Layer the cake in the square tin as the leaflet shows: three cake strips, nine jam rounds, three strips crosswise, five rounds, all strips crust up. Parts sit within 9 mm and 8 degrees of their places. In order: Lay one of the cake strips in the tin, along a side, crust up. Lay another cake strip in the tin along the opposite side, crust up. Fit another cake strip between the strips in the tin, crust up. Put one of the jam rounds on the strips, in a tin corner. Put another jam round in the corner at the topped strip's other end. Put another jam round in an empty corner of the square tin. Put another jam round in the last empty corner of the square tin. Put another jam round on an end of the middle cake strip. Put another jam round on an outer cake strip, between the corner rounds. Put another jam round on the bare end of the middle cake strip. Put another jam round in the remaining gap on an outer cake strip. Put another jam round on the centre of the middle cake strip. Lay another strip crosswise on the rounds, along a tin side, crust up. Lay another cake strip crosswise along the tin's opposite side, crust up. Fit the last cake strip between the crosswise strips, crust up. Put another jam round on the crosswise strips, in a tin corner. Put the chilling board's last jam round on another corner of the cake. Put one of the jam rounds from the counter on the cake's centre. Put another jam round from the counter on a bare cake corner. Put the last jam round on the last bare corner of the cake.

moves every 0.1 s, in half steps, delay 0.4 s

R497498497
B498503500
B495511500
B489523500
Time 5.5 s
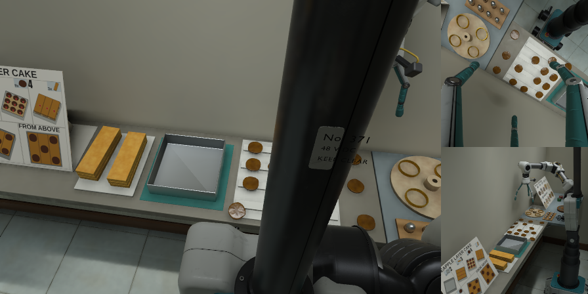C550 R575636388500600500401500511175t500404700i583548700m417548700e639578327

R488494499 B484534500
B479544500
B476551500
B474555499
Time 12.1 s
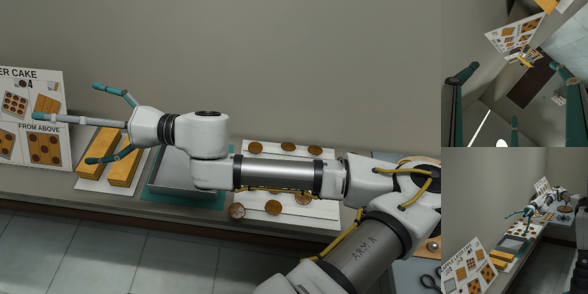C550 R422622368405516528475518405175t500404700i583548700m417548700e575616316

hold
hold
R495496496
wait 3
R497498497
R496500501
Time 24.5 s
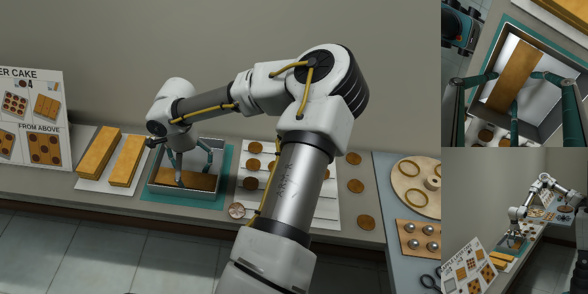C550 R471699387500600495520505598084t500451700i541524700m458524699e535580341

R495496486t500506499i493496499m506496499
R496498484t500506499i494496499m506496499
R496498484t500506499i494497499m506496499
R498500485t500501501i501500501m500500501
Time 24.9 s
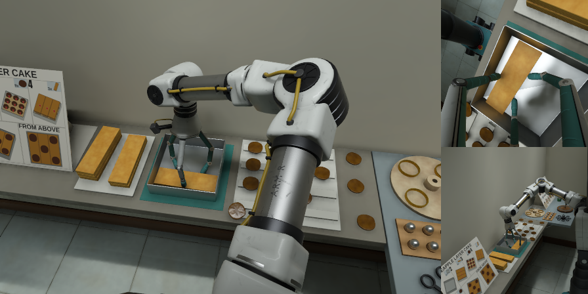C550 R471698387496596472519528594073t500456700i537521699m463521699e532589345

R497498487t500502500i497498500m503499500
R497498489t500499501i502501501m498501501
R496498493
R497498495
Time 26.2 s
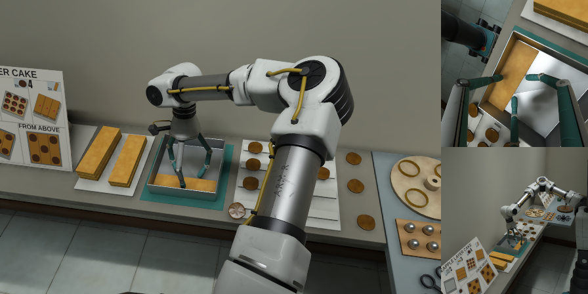C550 R471694384496596472519529594061t500463700i532518699m468518700e533586344

R439492517508462508500e461508514
R438496516508460508500
R438496516510460509500
R438494516510460509500
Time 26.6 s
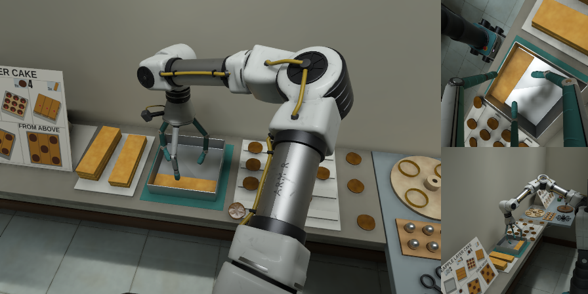C550 R467684386496596473511527596091t500448700i545525700m455526700e531582344

R438496514509460506500
R438496516509460506500
R438498516509460506500e453512514
R438496516511460507500
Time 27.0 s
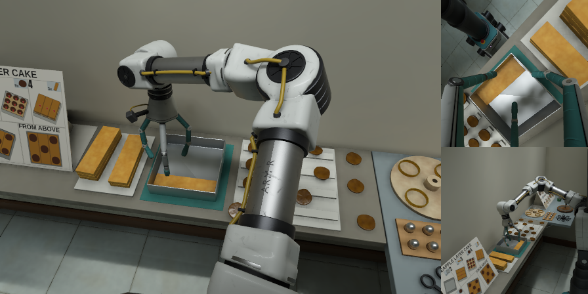C550 R457683390497597477485522596092t500448700i545526700m455526699e524584347

R438496514509460505500
R438496516509460505500
R438498516509460505500
R438498516509460505500
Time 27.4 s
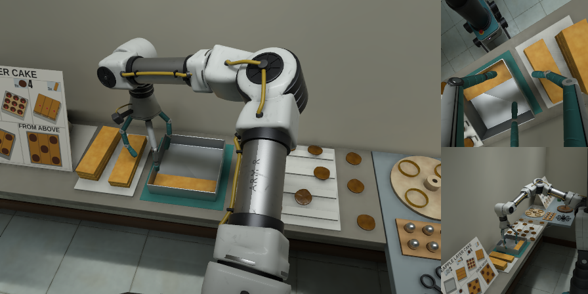C550 R446683393498598482461516591092t500448700i545526700m455526699e516587350

R438496516509460505500e448514507
R438496516510458503500
R438496516510458503500
R438498514508458502500
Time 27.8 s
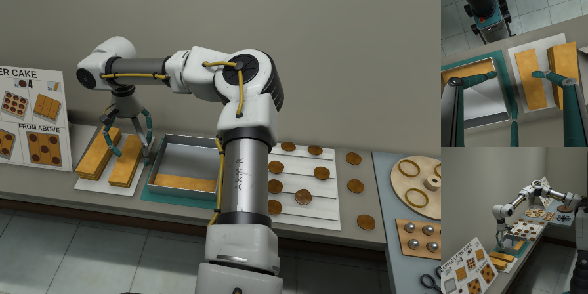C550 R435682397499599487439510578092t500448700i545526700m455526699e507589352

R438496516508460502500
R435496517508460500500
R433496517510460501500e433514496
R433498517508462500500
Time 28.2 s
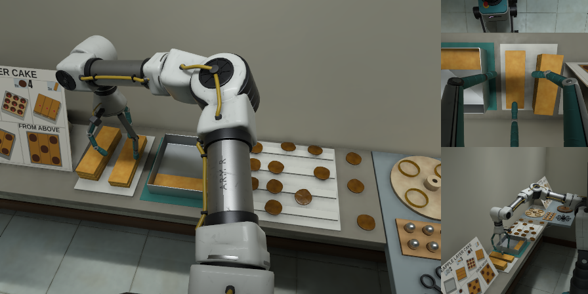C550 R425682400499600491422505563092t500448700i545526700m455526699e497591353

R435498517508466500500
R438498516506476500500
R444498516
R462498510
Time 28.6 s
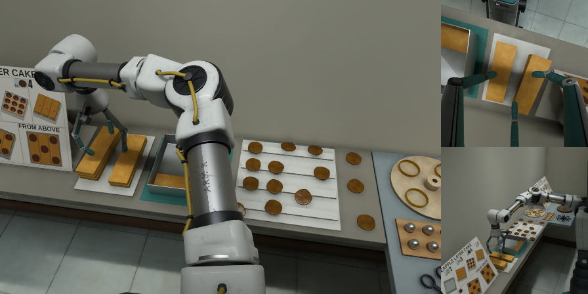C550 R412682404500600496408502538092t500448700i545526700m455526699e486595353

hold
hold
hold
hold
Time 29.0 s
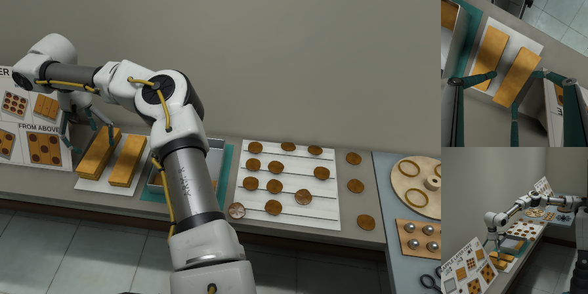C550 R401682407500600499403500522092t500448700i545526700m455526699e473598351

hold
hold
R503496497
hold
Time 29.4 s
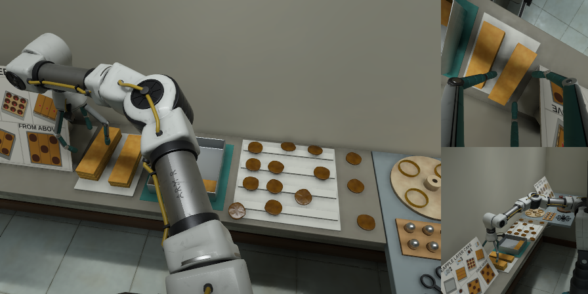C550 R399682408500600500403501522092t500448700i545526700m455526699e470599350

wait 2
R501514498
R501530496
R501540496e493522502
R501540498e491522502
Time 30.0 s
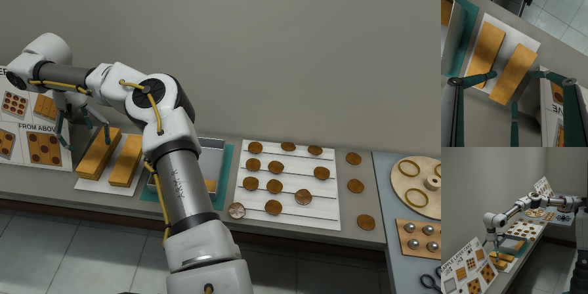C550 R399682408500600500403500522092t500448700i545526700m455526699e471599350

R499534498
R499528498t500502500i498499500m502498500
R501518498t500508500i493496500m507496500
Rt500512500i490494500m510494500
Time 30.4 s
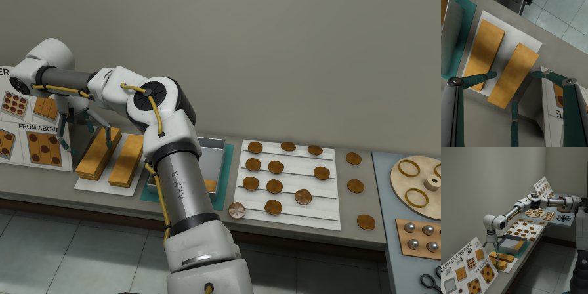C550 R400686408500600500403501522092t500448700i545526700m455526699e471601351

Rt500512500i490494500m510494500
Rt500499500i501500500m510494500
Rt500504499i497496499m503496499
Rt500506499i496495499
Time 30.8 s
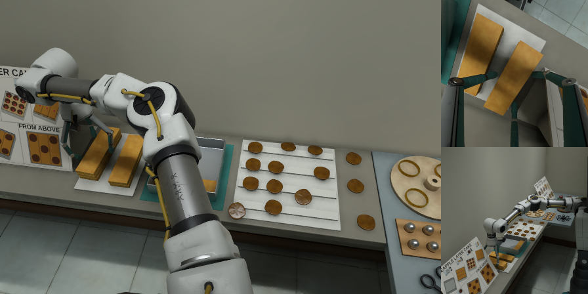C550 R400692408500600500403500522086t500451700i542525700m457525700e470604351

R499496498t500509499i494496499
R499492498m502496500
R499484498t500506499
R499478496i497495499
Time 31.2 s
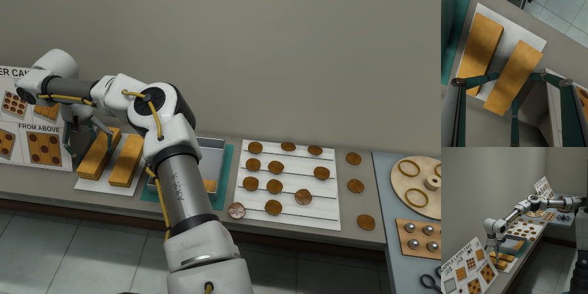C550 R400692408500600500403500522073t500455700i537521699m465521699e471604351

R501482496
R501488498
hold
hold
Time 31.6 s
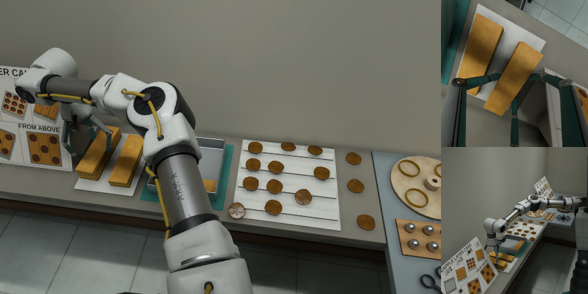C550 R399691408500600500403500522071t500457699i535522699m465521699e470604351

hold
R507482496500504500500
R518468497500510500500
R538468496500522500500t500505499i498496500m502497499e538470506
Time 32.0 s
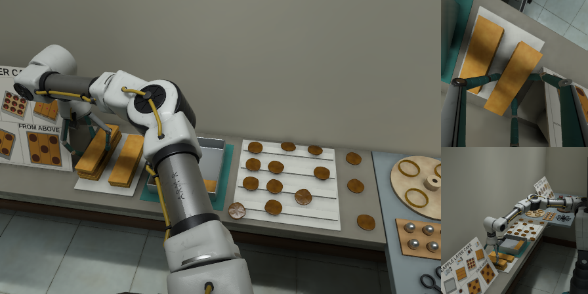C550 R400689408500600500403500522069t500458699i535520699m465520700e471603351

R557480497500532500500
R569492496500540500500
R574496495500542500500
R574496495498544499500
R574496495498544499500e564478501
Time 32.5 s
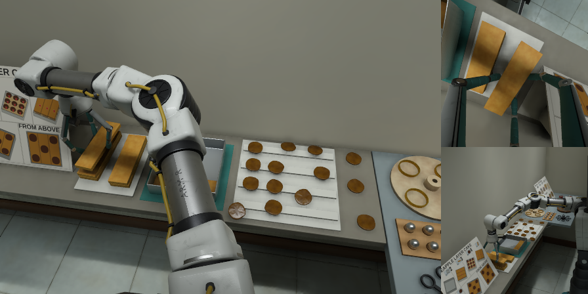C550 R402685408500600500404500528069t500458699i535520699m465520699e474599351

R574496495498544499500e563478498
R574498495500542500500
R574496495500542500500
R574498495500544500500
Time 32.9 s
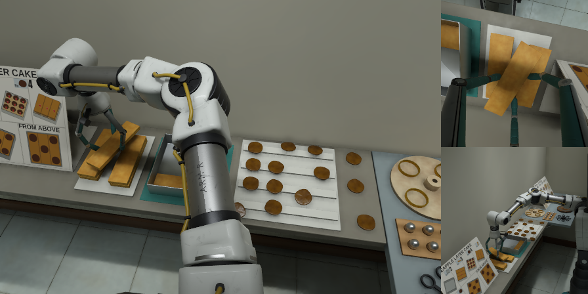C550 R415685408500600500414500552068t500459699i535520699m465520699e488595353

R574498495499544498500
R572498495499544498500e555486490
R571498497500542500500e553480488
R571498497500542500500e558482485
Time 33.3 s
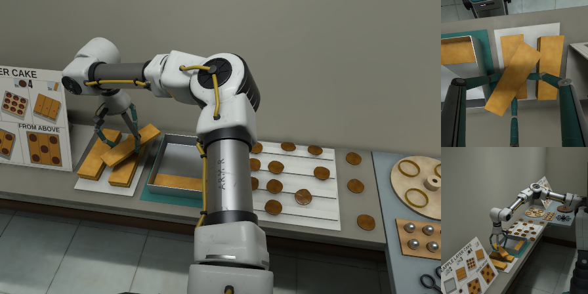C550 R429685407500600500431500573068t500459699i535520699m465520699e500591352

R571496497500544500500e556488486
R572496495499544498500e551490487
R572498495499544498500e549492487
R574496495501542498500e551488481
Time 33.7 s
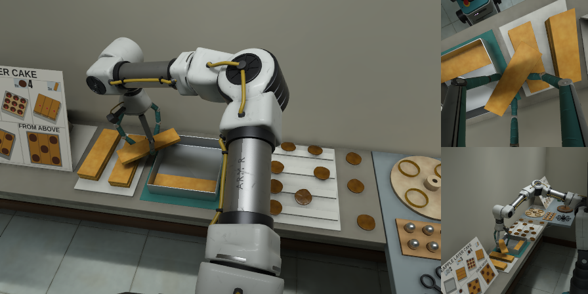C550 R442685407500600499454501589068t500459699i535520699m465520699e511587351

R571496497500542500500e549488480
R571498497500542500500
R565498497500540500500
R555496494501534498500
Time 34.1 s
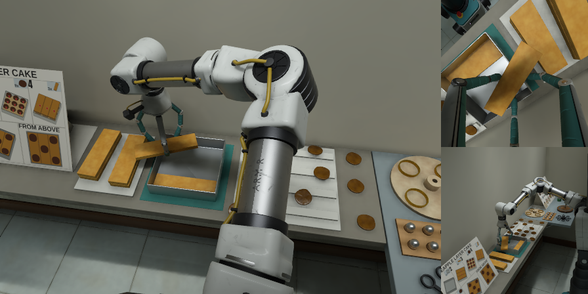C550 R456685406500600499480501598068t500459699i535519699m465520699e521584348

R535496495501522498500
hold
hold
hold
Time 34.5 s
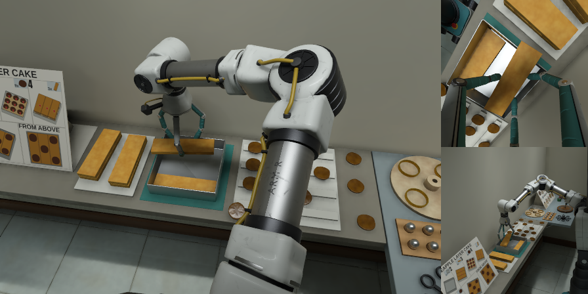C550 R469685406500600499506501600068t500459699i535519699m465520699e530582344

hold
hold
R496498499
hold
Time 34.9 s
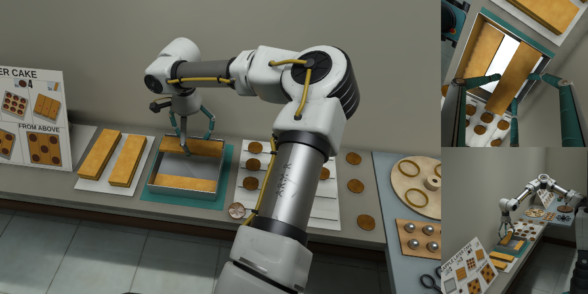C550 R474685406501600500516500599068t500459699i535519699m465520699e533581342

hold
R496496499
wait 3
R499516498
R497536497
R497556497e499530512
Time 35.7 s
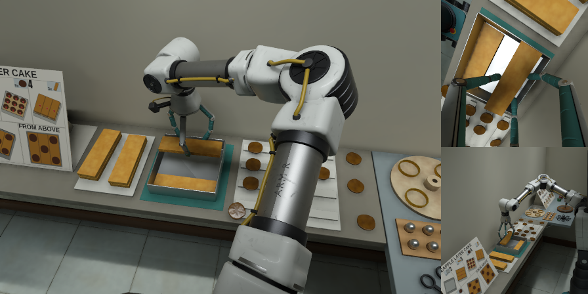C550 R473685406501600499516500599068t500459699i535519699m465520699e533581343

R498562499e494534513
R499552498e495530511
R499540498t500503500i498498500e500524506
R499522498t500501500i499499500m501499500e498518506
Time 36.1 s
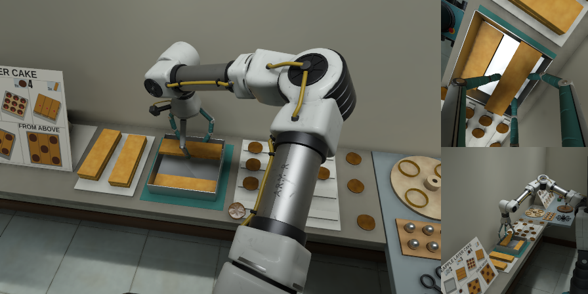C550 R473689406501600499516501599068t500459699i535519699m465520699e533583343

Rt500499500i501500500m499500500e499506502
Rt500499500i501501500m499501500
Rt500498500i502501500m498501500
Rt500498500i503501500m497502500
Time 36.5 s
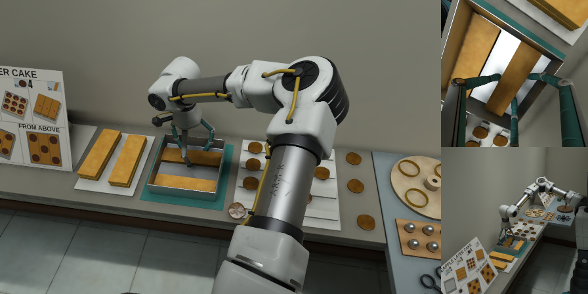C550 R473698406501600499516500599068t500459699i535520699m465519699e531588345

Rt500495500i505503500m494503500
hold
Ri503502500
hold
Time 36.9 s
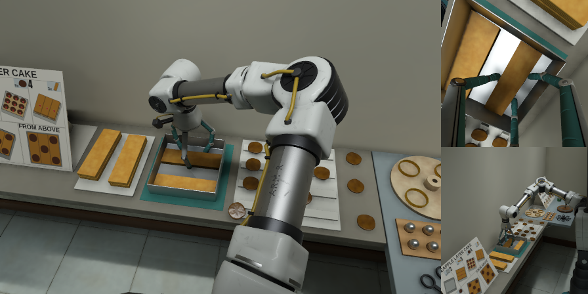C550 R473699406501600500516500599072t500456699i536521699m464521699e531588345

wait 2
R497492495515500498500
R499486489533500494500t500502500i499500500m501500500
R498480485543500493500t500505500i494497500m506497500e542476474
R495482482543500495500m507497500e546494477
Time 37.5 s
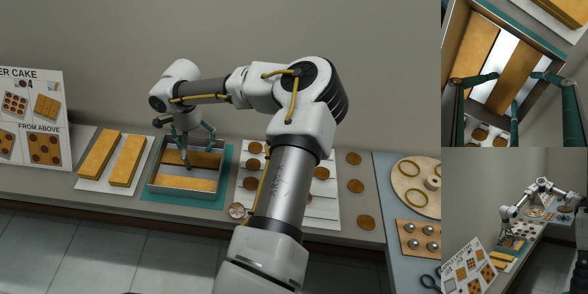C550 R473699406501600500516500599082t500452699i541523699m459523699e531588345

R494490492530500498500t500505500i493496500m507496500
R496496501t500505500i494497500m505497500
R498498508t500506500i494497500m505497500
R499500510t500506500i495497500m505497500
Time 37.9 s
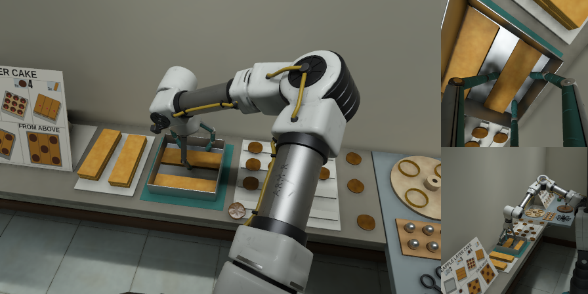C550 R474697406504599515515485598079t500454699i539523699m461523699e535583343

R501500511t500506500i495497499m505497499
R501500511t500501500i502501500m498501500
R500500508
R498500506
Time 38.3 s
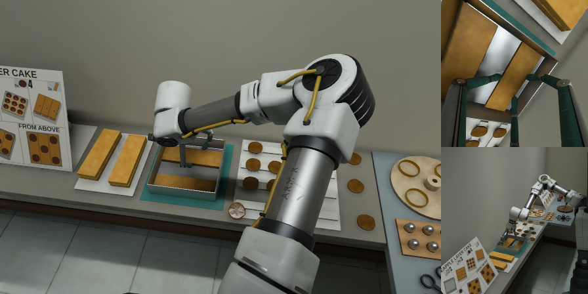C550 R473696406505596528515472595062t500460699i531518699m468518699e538584341

R499498504
R499498502
hold
R498498499
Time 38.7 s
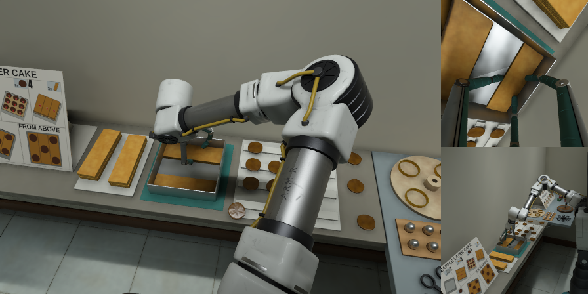C550 R474696408505596527515472595059t500463699i530518699m469518699e538585341

hold
hold
R498474493
R495450486t500497500i504502500m497502500
R490430485501496498500t500491500i508504500m492505500
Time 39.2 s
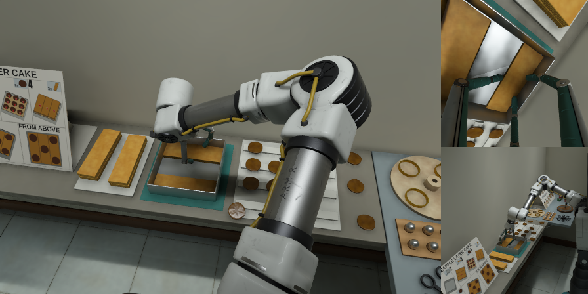C550 R474696409505596527515472595060t500463699i531518699m468518699e538585342

R480430488499492498500t500486500i512507500m488507500e493460488
R464448494495480495500t500489500i510506500m489506500
R449470498492468492500
R438490500490462491500
R433498502490460491500
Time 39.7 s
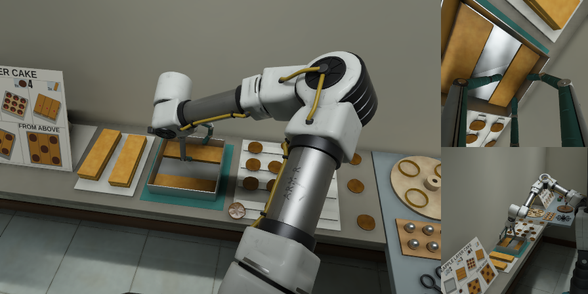C550 R474691408504596528515472595065t500461699i533520699m467519699e539582340

R431498502490458491500
R432498500490458491500
R432498500490458491500e444512522
R432500500491458494500e445512520
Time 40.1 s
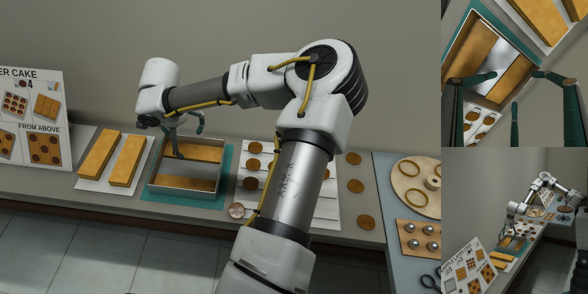C550 R466683407504597525497475597091t500448699i545526699m455526699e533578341

R431498502491458494500
R432498500491458495500
R431498502491458495500
R434498500491458495500
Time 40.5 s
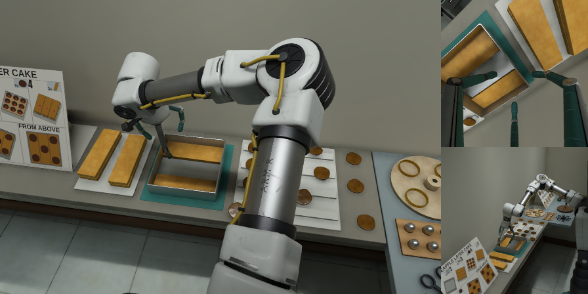C550 R454683407504598519471483594091t500448699i545526699m455526699e523580346

R434498500491458495500
R432500500491458495500e443524511
R431498502493458496500e437522510
R431498502492458498500e437528510
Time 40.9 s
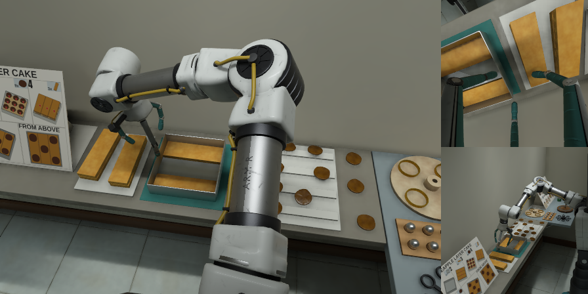C550 R441684407502599514447489584091t500448699i545526699m455526699e513583349

R432498500492458498500e436528507
R434500500492458500500
R429498501492456500500
R427498501492458500500
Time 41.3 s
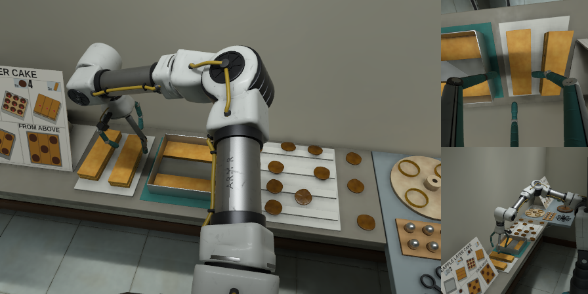C550 R429684408502600509426495567091t500448699i545526699m454526699e502587351

R427500501494458500500
R429500501494464500500
R432498500496476499500
R438498498498488499500
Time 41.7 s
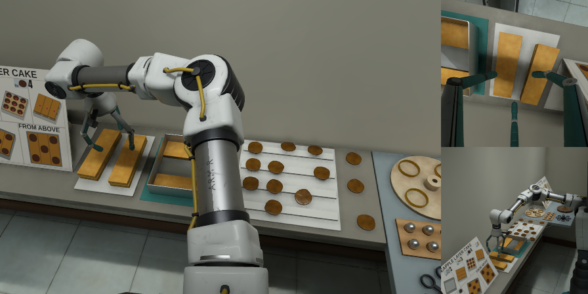C550 R417684408501600504411499545091t500448699i545526699m454526699e490592353

R457498497e452512487
Re475502493
hold
hold
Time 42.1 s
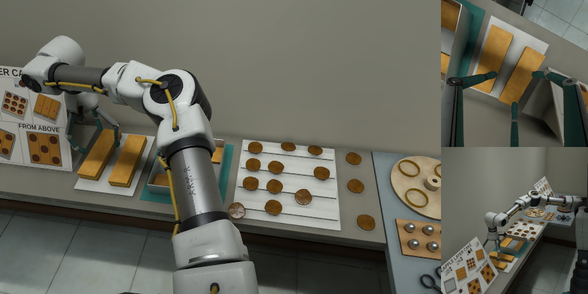C550 R406684408500600500403500526091t500448699i545526699m454526699e476599351

hold
hold
hold
R502498499
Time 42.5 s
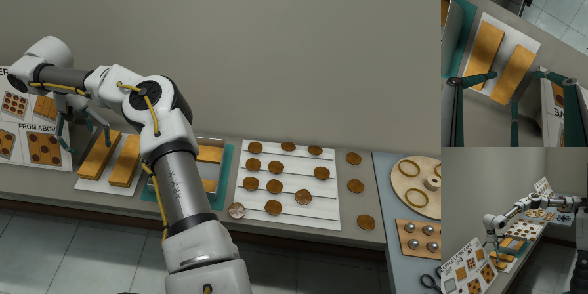C550 R399684408501600499403501522091t500448699i545526699m454526699e470600350

hold
hold
R501498498
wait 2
R499514498
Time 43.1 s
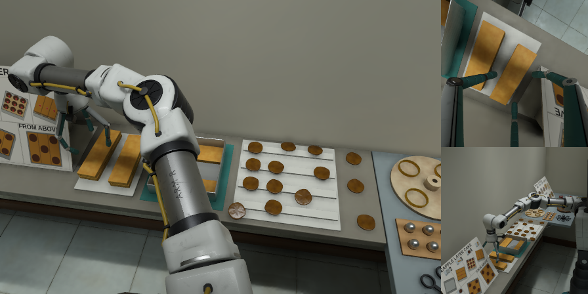C550 R400684408500600499403501523091t500448699i545526699m454526699e470599350

R499530498
R499544498
R499546498
R501540498502498501500
R501530498t500503500i498498500m503498500
R501518498t500509500i493496500m507496500
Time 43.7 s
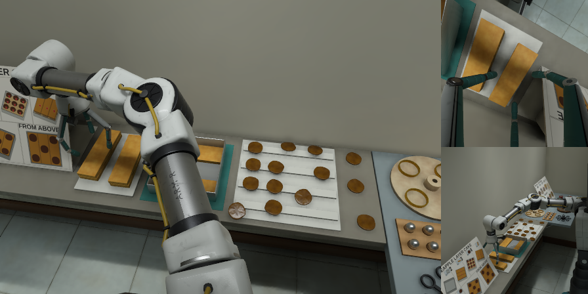C550 R399687408501600499403501522091t500448699i545526699m454526699e470601350

R499508498500500500500t500512500i490494500m511494500
Rt500512500i490494500m510494500
Rt500501500i496497500m500499500
Rt500504499i496496499m503496499
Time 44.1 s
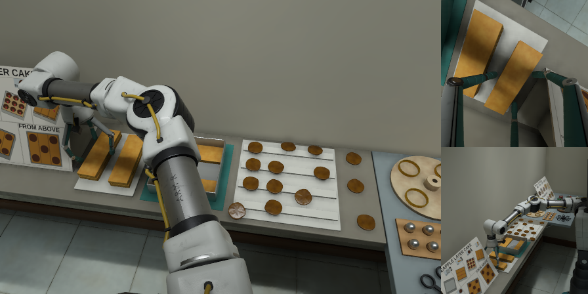C550 R399694408500600500402500522090t500449699i545526699m455526699e470605351

Rt500505499i497496499
R501496498t500507500i496495500m505495500
R501492498
R501484498
R501478498
hold
